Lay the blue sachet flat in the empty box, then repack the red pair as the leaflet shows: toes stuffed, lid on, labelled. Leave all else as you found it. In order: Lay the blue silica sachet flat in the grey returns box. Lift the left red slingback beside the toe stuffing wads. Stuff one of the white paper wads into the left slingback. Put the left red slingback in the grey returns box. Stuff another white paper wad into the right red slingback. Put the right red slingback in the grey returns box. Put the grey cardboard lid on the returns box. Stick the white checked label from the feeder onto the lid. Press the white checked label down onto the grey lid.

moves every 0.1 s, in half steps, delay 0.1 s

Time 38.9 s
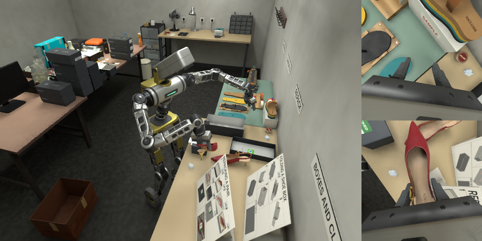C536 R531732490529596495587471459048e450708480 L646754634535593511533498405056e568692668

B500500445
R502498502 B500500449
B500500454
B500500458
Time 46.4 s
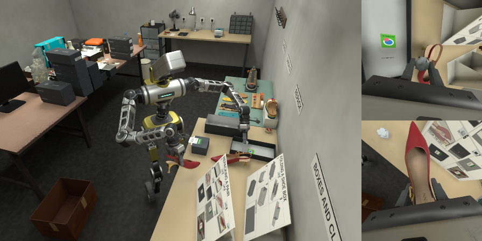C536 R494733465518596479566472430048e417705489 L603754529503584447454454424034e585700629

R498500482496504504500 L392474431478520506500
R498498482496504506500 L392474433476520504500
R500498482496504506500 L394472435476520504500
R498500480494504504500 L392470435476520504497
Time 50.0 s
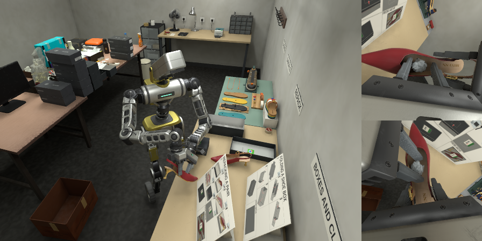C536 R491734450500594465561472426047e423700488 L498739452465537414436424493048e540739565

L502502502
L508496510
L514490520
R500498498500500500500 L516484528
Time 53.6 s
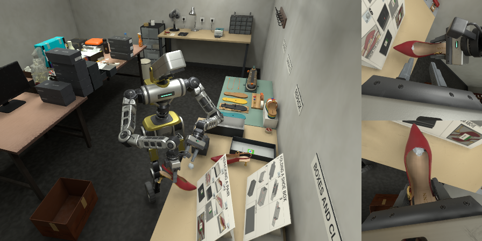C536 R484746447496596474532476408054e420705489 L506733473461558429413453510041e561730571

R482534508526550496500e518516508 L496498506502544460500
R488524516530552492500e518516508 L496498504502544464506
R494516522532552490500 L496496504502542468500
R498512526532550490500 L498498504502540470504
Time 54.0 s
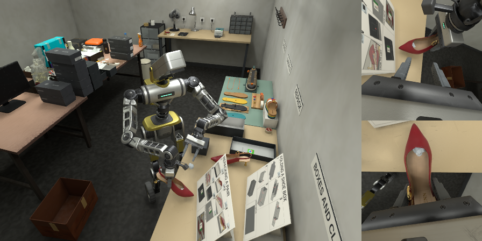C536 R480754450494600497493497400054e424709491 L506733474459571443410478538053e564720563

R502506530534548490500 L498498504502540472500
R506500530534548490500 L500496504500538476500
R508498532534548490500 L500496504500538478500
R510494532536548488500e488508502 L498498504502538480500
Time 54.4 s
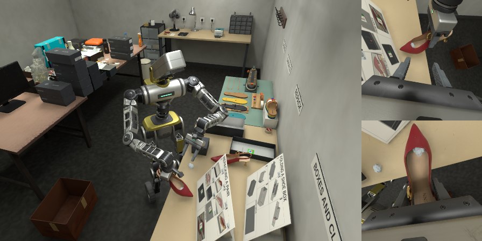C536 R481755456505597522458523412054e425711492 L505732475459580456423495563057e565713558

R512492534536548486500e476506498 L498498504502538482500
R512490534536548486500e470512502 L500496504502538482500
R514488536538546486500e470524510 L500494504500540484500
R516484538538546486500 L500496506502542484500
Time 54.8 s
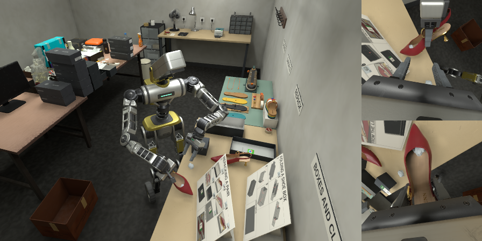C536 R484753463527587542435549442054e421713493 L505731476459586469444503583057e563707553

R518482540538546484500 L500498506502544484500
R520480542538544482500 L500494504502546486500
R522478544538542480500 L500494504502552488500
R524476548536540474500 L500494506502556488500
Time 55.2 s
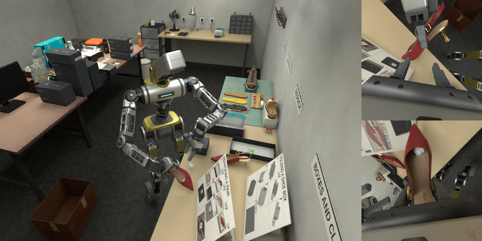C536 R488749472553568551429568482054e413722497 L505730477461590484475507597057e560702548

R526474550530536466500 L500492506502558490500
R524472550522528462500 L502492506502558492500
R516478538510518462500 L502494506502548494500
R510486524500508464500 L500494506502532496500
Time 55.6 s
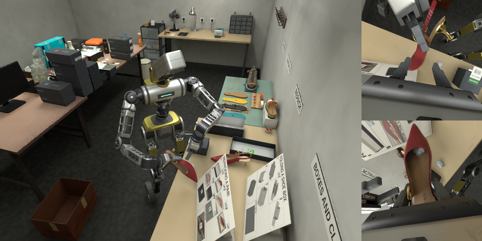C536 R493744483579541546448585512054e404734509 L506729478464593502518505598057e554696542

R506492512496504474500 L500496502502518498500
R502496506496502484500 L500498502502510500500
R500498504496500492500
R500500502498500496500 L500500500500502500500
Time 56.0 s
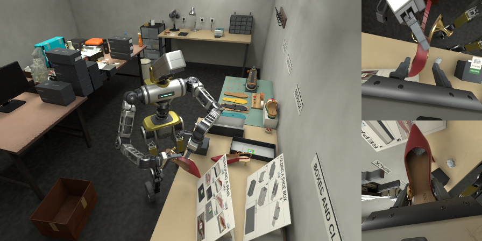C536 R494743485586528543464592512054e402740516 L506728479465593508531503595057e551693540

hold
hold
hold
L494518500504496502500
R502498500498500498500 L486538500506494504500
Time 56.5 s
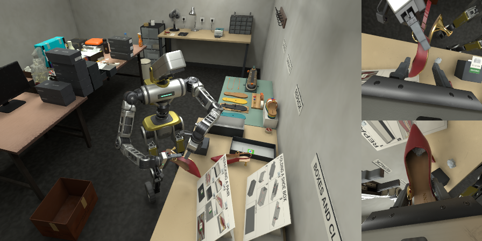C536 R494743485586528542465593511054e402740517 L506728479465593508531504595057e551693540

L478556504506494504500
R500500500 L476564506
L476558506500500500500
L480546504
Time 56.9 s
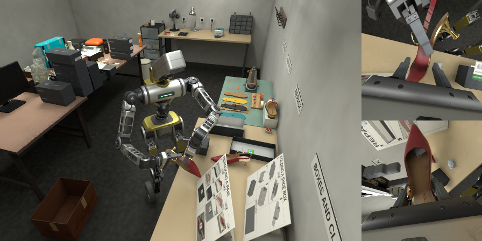C536 R494743485586528542465593510054e402740517 L502739479463592510528501596057e549699540

L486536504
L490530504
L494516502
hold
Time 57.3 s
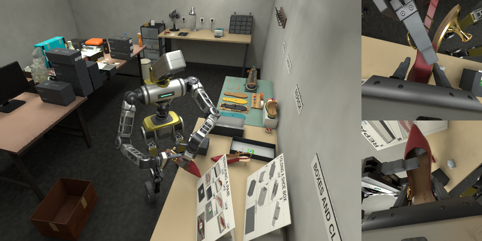C536 R494743485586528542465593510054e402740517 L498748480463592510528501596057e547703541

hold
L500500500500500500460
L500500500500500500460
L500500500500500500460
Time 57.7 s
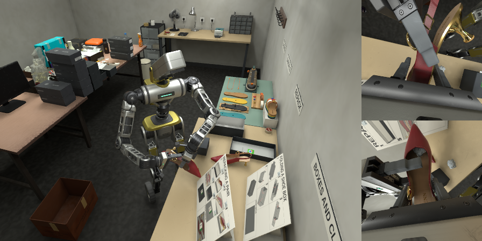C536 R494743485586528542465593510054e402740517 L498748480463592510528501596041e547703541

hold
hold
hold
hold
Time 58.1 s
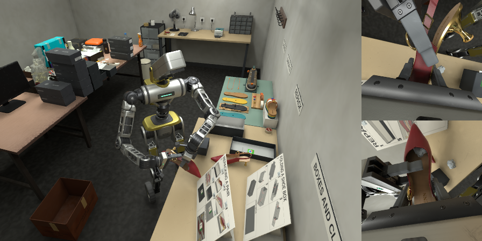C536 R494743485586528542465593510054e402740517 L498748480463592511528500596041e547703541

hold
hold
R498498500
R498498500502500500510e506504504
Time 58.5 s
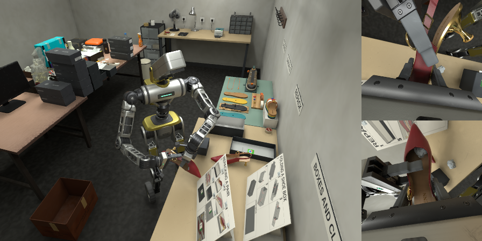C536 R494743485586528542465593510054e402740517 L498748480463592511528500596041e547703541

R498498500502500500504 L500500498
R496498498500500500517
R490498496
R478494490500500500500
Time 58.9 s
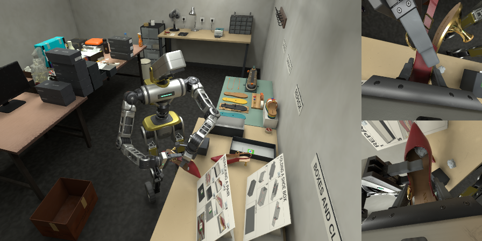C536 R494742485586528543465593511058e403741517 L498748480463592510528501596041e547703541

R464488482
R448484472
R434480466
R434480466
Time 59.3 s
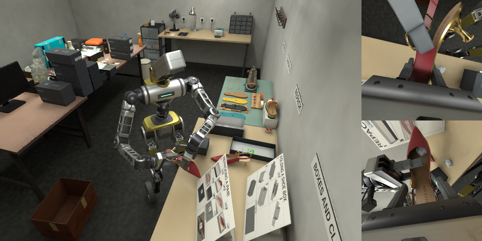C536 R486740481586528542465593511075e398739516 L498749480463592510528501596041e547703541

R446484468498502504500 L500498500500498500500
R466498458492504512500 L502494504502494498500
R484514442486508522500 L502490508504486496500
R496526432482510530500 L504482512508472492500
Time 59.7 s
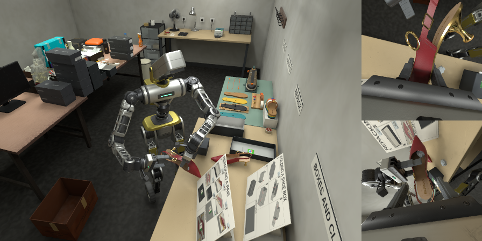C536 R474737473586532540461592509075e393734513 L498748481464593510526500597041e547703541

R500532436480512534500 L504470518514456488500e516496508
R496532454480514532500 L504460522516446488500e516494506
R488528474480512530500 L506456518516444486500
R480522490482512528500e480496504 L510454510514442486500
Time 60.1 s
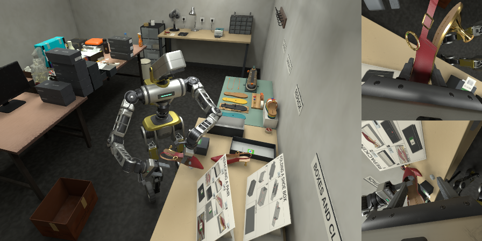C536 R474744460578556527441581501075e394728506 L499743484468595508496491599041e551703542

R474520502484510526500 L512456504514442486500
R470524508484510524500 L514466502512444488500
R470526508484508522500 L514480500510450490500
R476522508490506516500 L512492500506464492500
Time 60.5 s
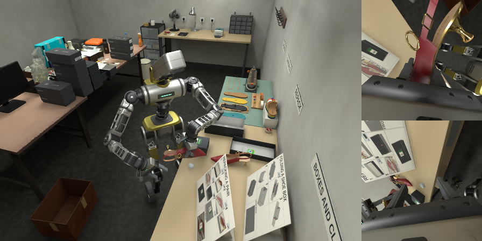C536 R468748460567573513426568497075e389727507 L501734485475597505454484587041e552698542

L506496498502484496500
R498504500
L498500500500500500500
hold
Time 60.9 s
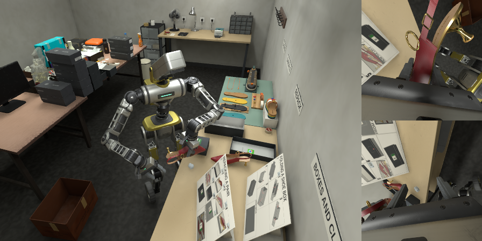C536 R465751461562578508422562496075e385726509 L503733485478598504440484578041e553697542

hold
hold
B500500501
B500500508
B500500521
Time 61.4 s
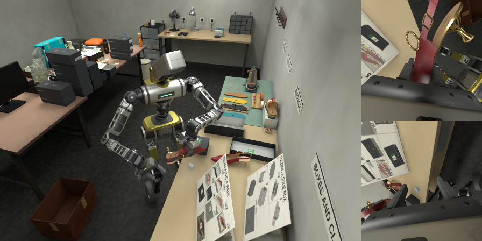C536 R465752461562578508422562496075e386726509 L503733485478598504440484578041e553697542

L504498500 B500500537
R504500502 B500500550
L504498502 B500500561
B500500568
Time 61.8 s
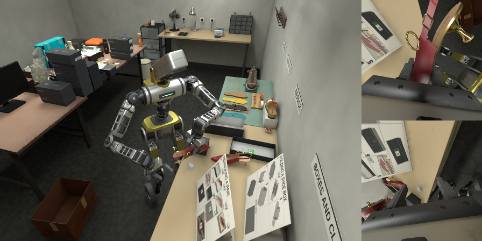C536 R479752462561578514423562488075e394726502 L514733490478598502432484572041e558697551

B500500571
R500498500 B500500571
B500500568
R500500500498500500500 B500500560
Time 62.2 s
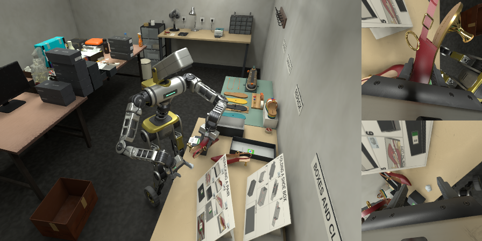C536 R506751468556578527427562472075e415726490 L534733503478597497419483556041e565697573

B500500550
R498500500500500500500 B500500537
L498500498 B500500522
R498500498
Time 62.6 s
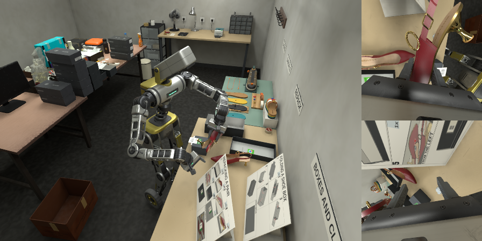C536 R524751476552579534432562461075e432726484 L547733515479597494412483544041e567697589

R496500496 L498498498
hold
L500498500
hold
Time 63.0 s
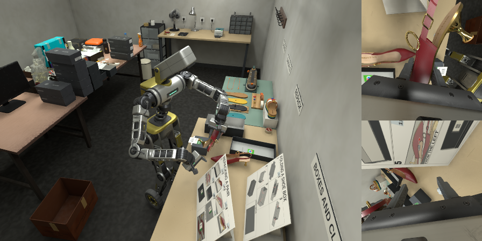C536 R526751477551578535432562460075e433726483 L548733517479598493411484542041e567697590

hold
R500500498498500500500 L508508516502492500500
R498498498494500502500 L516520536504480498500
R498496496490500504500 L526526556506466498500
R498494492486502506500 L532526570508454498500
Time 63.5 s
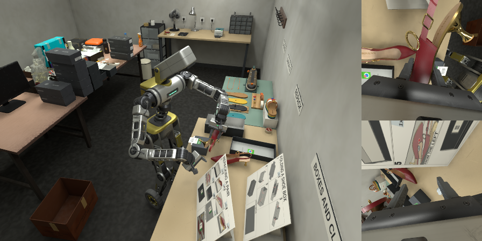C536 R526751477550579534432561459075e433726483 L550735520480598493408484535041e568699594

R496496490484502506500 L538520576508446496500
R496496490484502506500 L538516576508442496500
R496494490482500508500 L534510572508442496500
R496494490482500508500 L534506570506442494500
